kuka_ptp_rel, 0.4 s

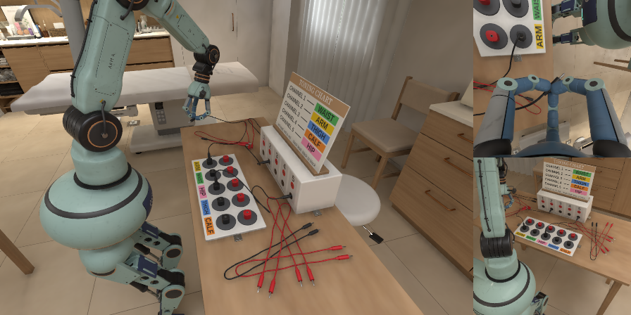R joints -36 16 111 -3 68 -112, 269 210 182, -32 -18 -93, -83 52 18, 5, tips 0 -11 132, 6 3 128, -11 8 132. Torso joints 272. Base. Camera 232 -704 612, 18 80 -57, 97 -24 -2

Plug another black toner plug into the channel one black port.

PTP_REL {A1 -1.74, A2 3.88, A3 -0.86, A4 -16.04, A5 -2.11, A6 -12.50}
GRIP(0.0)
